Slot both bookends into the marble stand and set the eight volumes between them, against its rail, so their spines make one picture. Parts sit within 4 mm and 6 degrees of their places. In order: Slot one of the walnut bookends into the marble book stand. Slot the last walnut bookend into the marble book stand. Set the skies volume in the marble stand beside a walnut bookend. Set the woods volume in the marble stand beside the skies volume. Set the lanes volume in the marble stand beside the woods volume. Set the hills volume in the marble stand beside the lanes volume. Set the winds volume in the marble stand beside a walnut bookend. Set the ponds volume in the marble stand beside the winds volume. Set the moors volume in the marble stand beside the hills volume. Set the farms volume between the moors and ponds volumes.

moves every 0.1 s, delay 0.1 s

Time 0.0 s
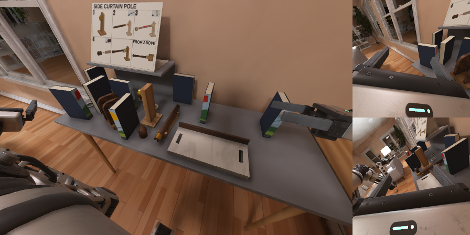C542 R567549314411507545545532583110e612574223 L372551325447507584578543546110e447603271 E525542

hold
R500497500 L500498500
R500491500e500491500 L500491500e500491500
R500483500e500482500 L500483500e501482500
R500476500e500477500 L500476500e499477501
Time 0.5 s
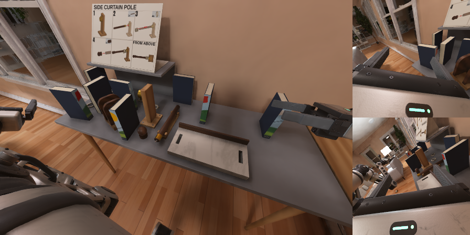C542 R567549314411507545545532583110e612574223 L372551325447507584578543546110e446603271 E525542

R500475500e501477501 L500474500e496478502
R500476500e501478501 L500475500e497478502
R500477500e500479500 L500477500e499479501
R500479500e500479500 L500479500e500479500
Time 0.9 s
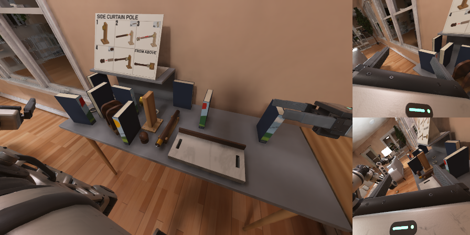C542 R567548314411507545545532583110e613573223 L372550325447507584578543546110e445603272 E525542

R500480500e500479500 L500480500e501479499
R500484500e499481498 L500485500e505480496
R500492500e498488498 L500492500e506487496
hold
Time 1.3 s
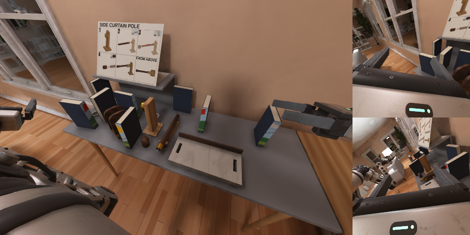C542 R567549314411507545545532583110e612574223 L372551325447507584578543546110e447603271 E525542

L500501500
hold
hold
hold
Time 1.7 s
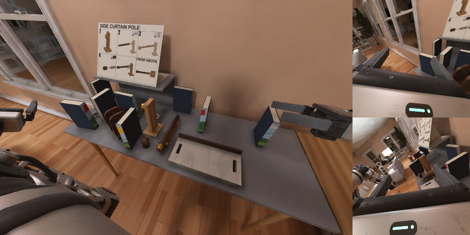C542 R567549314411507545545532583110e612574223 L372552325447507584578543546110e447603271 E525542

B499500496
B496500487
B492500476
L501499500 B489500465
R501499499 B486501455
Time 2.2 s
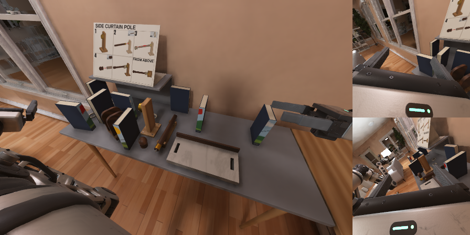C542 R567549314411507545545532583110e612574220 L372552325447507584578543546110e447603271 E525542

R501500499 B484501446
L500500500 B481501438
B479501431
L501500500 B477502426
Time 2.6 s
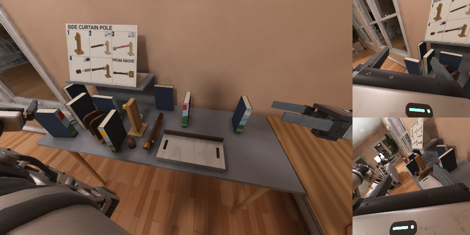C542 R567550314411507545545533583110e612574218 L372551325447507584578543546110e448603271 E525542

B476502422
R500500500 B476502420
B476502419
B476502420
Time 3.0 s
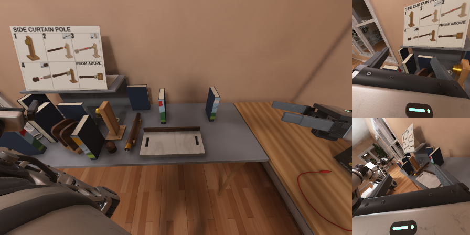C542 R567549314411507545545532583110e612574218 L372552326447507584578543546110e448603272 E525542

B476501422
B477501427
B479501433
B482501439
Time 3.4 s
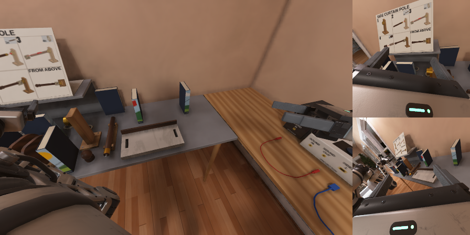C542 R567550314411507545545532583110e612574219 L372551326447507584578543546110e448603272 E525542

B484501447
L500500500 B487501456
R499499501 L499500500 B490501467
L499500500 B493500477
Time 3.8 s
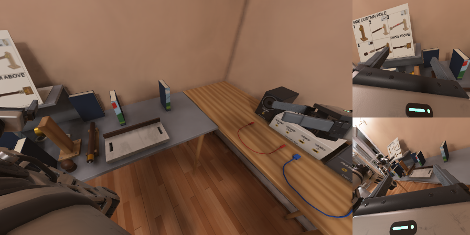C542 R567549314411507545545532583110e612574221 L372551326447507584578543546110e447603272 E525542

R499500501 L499500500 B496500488
L499500499 B496500500
R499501501 B491500513
B481499525
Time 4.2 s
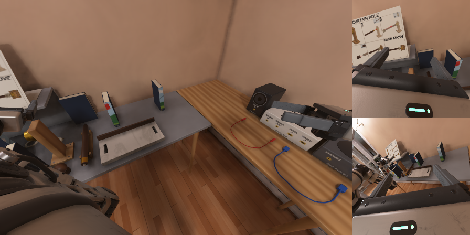C542 R567550314411507545545533583110e612574222 L372552325447507584578543546110e446603271 E525542

L499500498 B470499537
R499498498 L499499497 B461498548
L498500498 B454498557
R499499500 B448497565
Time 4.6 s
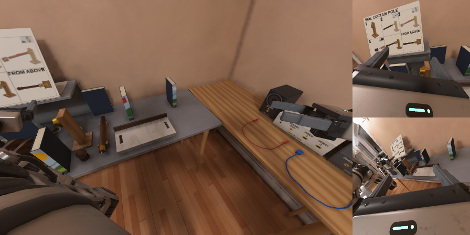C542 R566549314411507545545533583110e612574223 L372552325447507584578543546110e446603271 E525542

R499500500 L499500498 B443496571
B439496576
B437496578
B437495579
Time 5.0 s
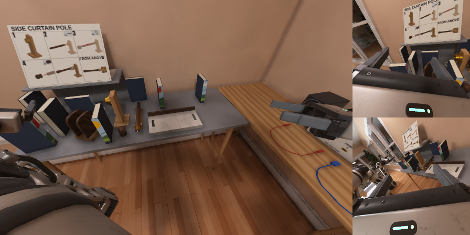C542 R566549314411507545545532583110e610574223 L371552325447507584578543546110e443603266 E525542

B439495577
B442496573
B447497567
B453497559
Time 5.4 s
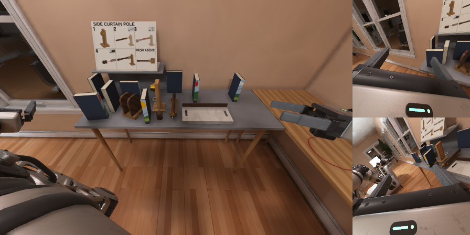C542 R566549314411507545545532583110e611574223 L371552325447507585578543546110e444603267 E525542

B461498550
L502499501 B469499540
L502500502 B478499528
R502501500 B488500515
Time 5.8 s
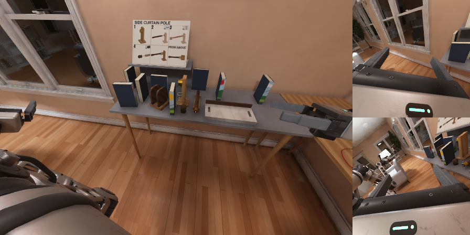C542 R566549314411507545545532583110e612574223 L372552325447507585578543546110e447603271 E525542

L502500502 B498500507
B508500510
B518500521
B529501534
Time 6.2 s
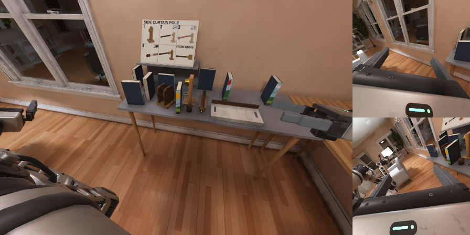C542 R567549314411507545545532583110e613574225 L372551325447507584578543546110e447603272 E525542

R499500502 L499501501 B538502545
L499501501 B546503555
L499500500 B552503564
B558504570
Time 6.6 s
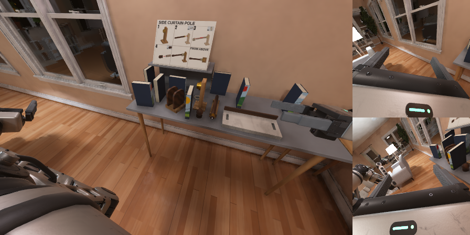C542 R566549314411507545545532583110e613574229 L372552325447507584578543546110e446603273 E525542

L500500500 B562504575
B565505578
R499500501 B565505579
B564505577
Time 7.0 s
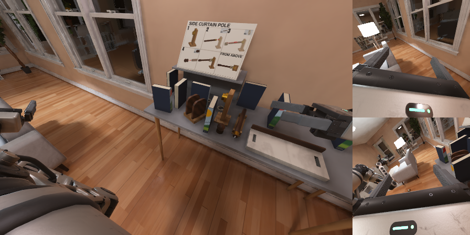C542 R566549314411507545545532583110e613574230 L371551325447507584578543546110e446603273 E525542

B561504574
B558504569
B552503563
R500500499 B545502555
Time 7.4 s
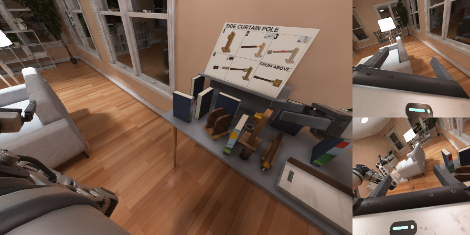C542 R566549314411507545545533583110e613574228 L371551325447507584578543546110e446603272 E525542

B536501545
L500500499 B528501533
L500500500 B518501521
B508500509
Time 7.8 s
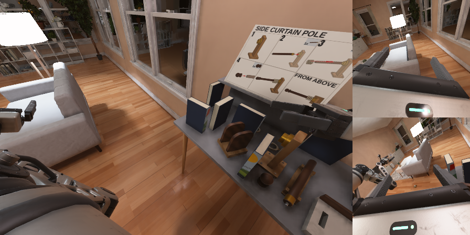C542 R566550314411507545545533583110e612574222 L372552325447507584578543546110e446603270 E525542

R501499498 L500499500
L501499499
hold
hold
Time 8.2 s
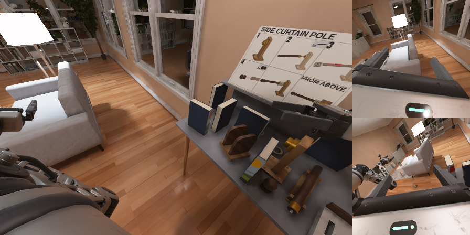C542 R567549314411507545545532583110e612574223 L372552325447507584578543546110e447603271 E525542

hold
hold
R500503503499504498460
R500507507498509497460
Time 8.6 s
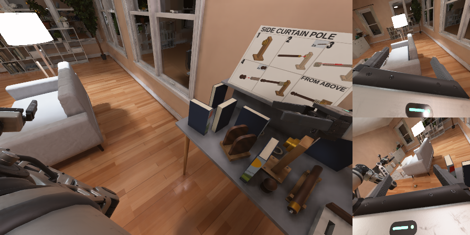C542 R567550315413509549549532581083e612574222 L372552325447507584578543546110e447603271 E525542

R500511510497514495460
R501513513497517494466
R501514514497518493500
R501514513496518493500
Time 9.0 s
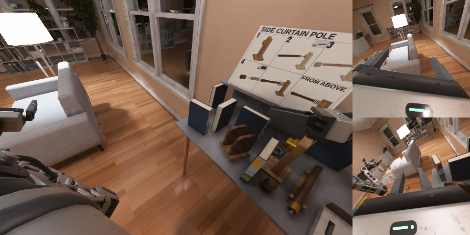C542 R567555319426518565567531568036e615572217 L372552325447507584578543546110e447603271 E525542

R502513513496517493500
R502513512496517494500
R502513512496518494500
R502513512495518494500e499501506
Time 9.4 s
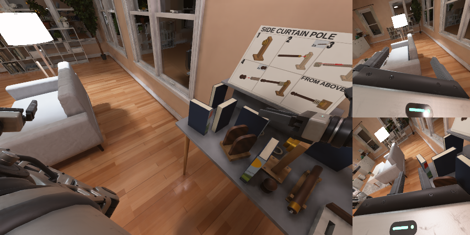C542 R567561325450529582586526543036e617568215 L372552325447507584578543546110e447603271 E525542

R502513512495518495500
R502514512494518495500
R503514511494518495500
R503514511494518496500
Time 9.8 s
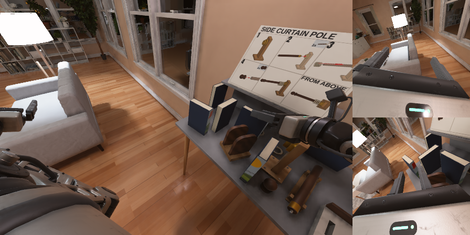C542 R568566330472538588595523521036e613573221 L372551325447507584578543546110e447603271 E525542

R503514511493519496500
R503513511493519497500
R503512510493518497500
R502513509493518497500
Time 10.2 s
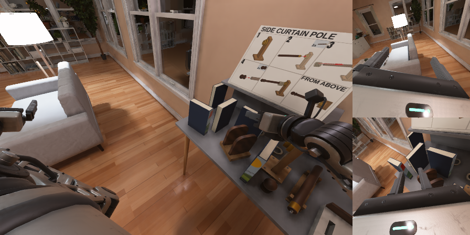C542 R569573335501549587598518489036e605579232 L372551325447507584578543546110e447603271 E525542

R501513509492517498500e492492528
R500514509492517499500e510468530
R503514509492517499500e512461531
R503514508492518500500e501471530
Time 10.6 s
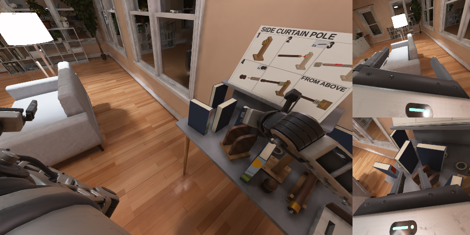C542 R570578338520557580593514466036e605570244 L372552325447507584578543546110e447603271 E525542

R501513507492518501500e490483529
R500513507492518502500e485487528
R499514508492517502500e484485527
R499514508493517502500e484482527
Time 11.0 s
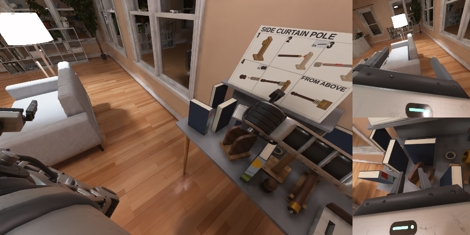C542 R570584341538566565581511442036e599563256 L372552325447507584578543546110e447603271 E525542

R499514507493517503500e484481525
R499514507493518504500e482481524
R499513507493518504500e480481522
R499513507493517504500e479482521
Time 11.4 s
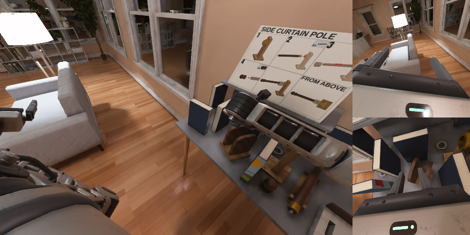C542 R570590345550573546562507422036e591555267 L372551325447507584578543546110e447603271 E525542

R498513507494517505500e478483519
R497514507494517506500e476484518
R497513508495517506500e474485516
R498512508495517506500
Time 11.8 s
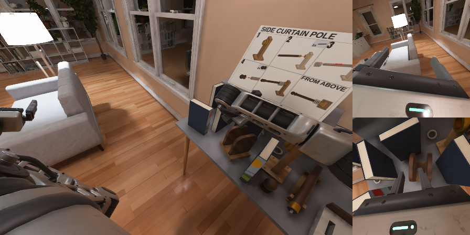C542 R569596348553581523537503407036e581548274 L372551325447507584578543546110e447603271 E525542

R498511506496515505500
R498509504496511504500
R498505502498506502500
R499501501
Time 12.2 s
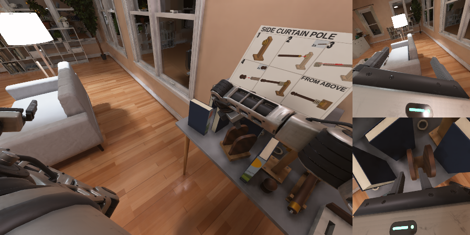C542 R568599350552585512523500403036e570548278 L372552325447507584578543546110e447603271 E525542

hold
hold
hold
R507511501
R514522502
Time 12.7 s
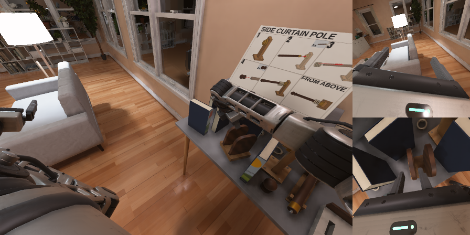C542 R569601350552585513523500403036e570548278 L372552325447507584578543546110e447603271 E525542

R519528502
R518528503
R516526503
R513522503
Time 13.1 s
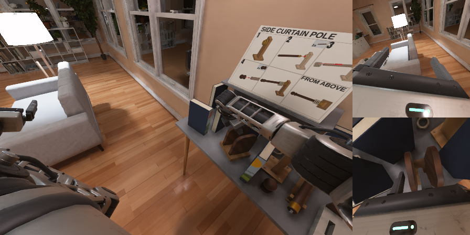C542 R576612351552585512523500403036e569553277 L372552325447507584578543546110e447603271 E525542

R508513502
hold
hold
R500500500500500500464
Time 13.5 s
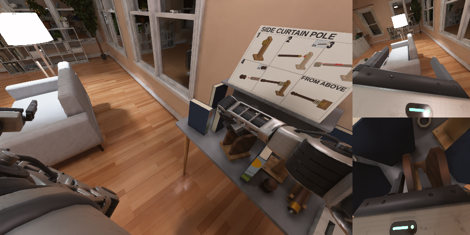C542 R578616352552585513523500403035e568554277 L372551325447507584578543546110e447603271 E525542

hold
hold
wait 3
E493500
E472499
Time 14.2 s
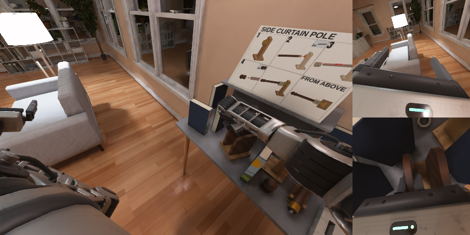C542 R578616352552585513524500403014e568554277 L371551325446507584578543546110e447603271 E525542

E441499
E407498
E378497
E360496
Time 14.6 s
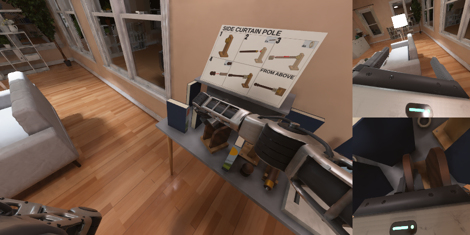C541 R534616370545585529554500416014e549554296 L347552278422507562559543569110e436603251 E506541

E353496
E359497
E377497
E406498
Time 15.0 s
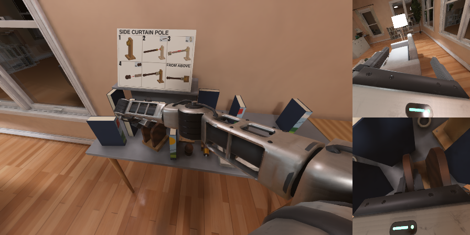C540 R447616363521585549592500461014e502554310 L346552181400507507509543590110e434604209 E471541

E442498
hold
hold
hold
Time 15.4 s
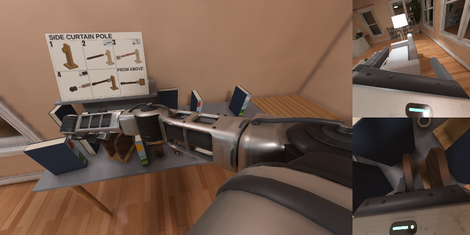C540 R422616349511585552598500480014e485555308 L359552151401507487491543590110e439604196 E460540

hold
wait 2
R500490500
R500479500
R500470500
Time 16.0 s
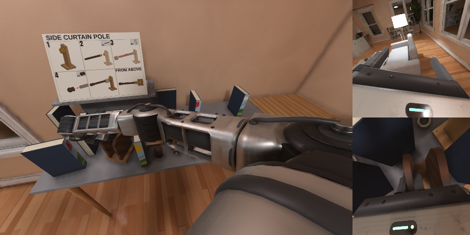C540 R421614349510585552598500481014e486553310 L359552151401507487491543590110e439604196 E460540

R500465500500499500500
R499455500500497500500
R500446501500496500500
R500442500500496500500
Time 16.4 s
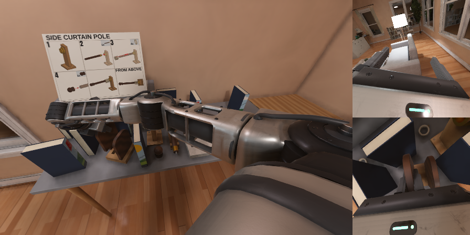C540 R421594349508585553599500484014e489545316 L359552151401507487491543590110e439604196 E460540

R502443500500497500500
R508444501500496500500
R516447502500496500500
R529454504500496500500
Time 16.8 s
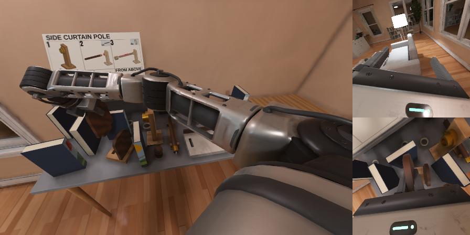C540 R424570349505585553600501490014e493534322 L359552151401507487491543590110e439604196 E460540

R540464505500495499500e541476528
R550477507500495499500e553474530
R556488506500496500500e558473526
R558497506499497500500e561482521
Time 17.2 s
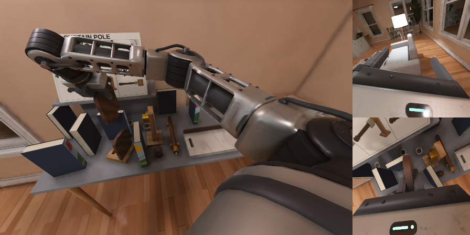C540 R441560352501584554600501497014e514524334 L359553151401507487491543590110e439604196 E460540

R558500506499497499500e558491515
R558502506499497499500
R557504506499497499500
R557507506500496500500
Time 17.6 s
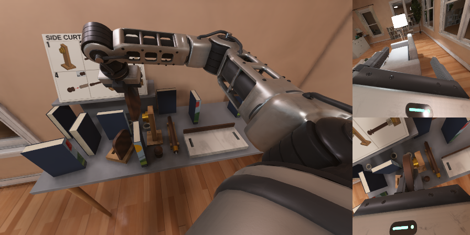C540 R465559354498584554600501502014e539522340 L359552151401507487491543590110e439604196 E460540

R556513506500496500500
R554520506499496499500
R550526505499496499500
R546532505500497500500
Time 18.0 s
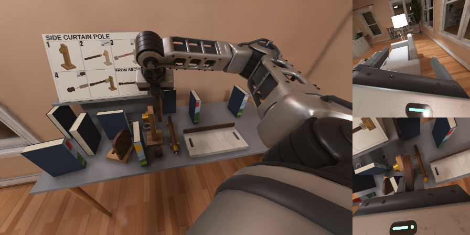C540 R488565357495585553600500508014e565528336 L359552151401507487491543590110e439604196 E460540

R543537504500497500500
R539542504500496500500
R535545504500496500500
R533546503500496500500
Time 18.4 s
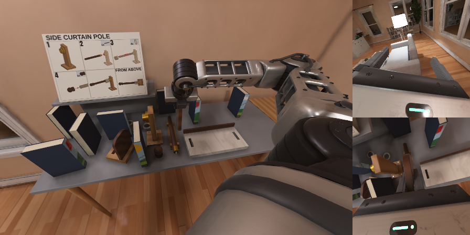C540 R506582359492584553599500514014e584533327 L359552151401507487491543590110e439604196 E460540

R531545502500497500500
R526542502500497500500
R520537502
R512532501
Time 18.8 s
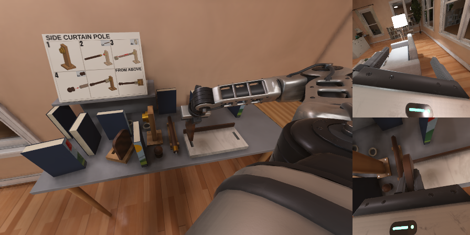C540 R518601360490584553598500518014e593534320 L359552151401507487491543590110e439604196 E460540

R506526500500499499500
R501515500
hold
hold
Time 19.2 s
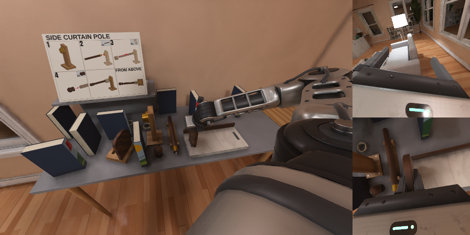C540 R521610361490584553598500520014e592536321 L359552151401507487491543590110e439604196 E460540

hold
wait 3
R500502500499500501500
R500504499
R501507499
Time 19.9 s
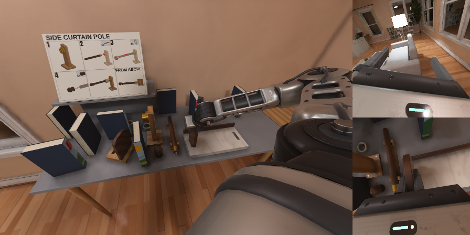C540 R521610361489585552598501520014e592536321 L359552151401507487491543590110e439604196 E460540

R500509500
hold
R500502499
hold
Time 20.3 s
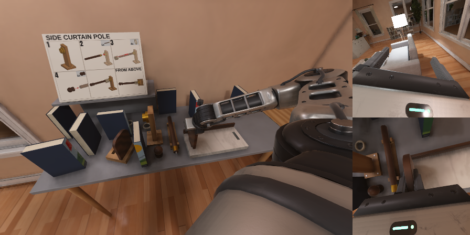C540 R521613361489585552598500520014e591536321 L359552151401507487491543590110e439604196 E460540

hold
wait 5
R500503499
R500507499
R499509499
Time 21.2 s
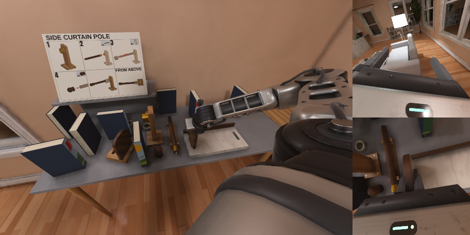C540 R521614360489585552598501520014e591537322 L359552151401507487491543590110e439604196 E460540

R499508499
hold
hold
hold
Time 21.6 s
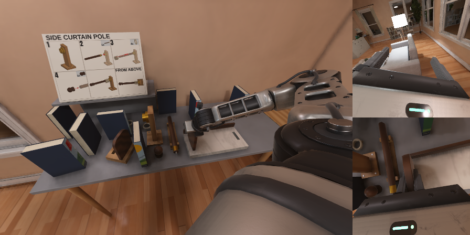C540 R520617360489585552598500520014e590537322 L359552151401507487491543590110e439604196 E460540

R500501499499500500522
hold
hold
hold
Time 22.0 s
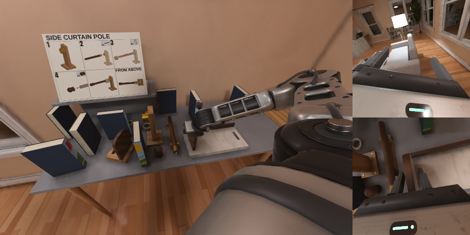C540 R520617360489585552598500520036e590537323 L359552151401507487491543590110e439604196 E460540

hold
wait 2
R501489494
R502477487
R503466483501501500500
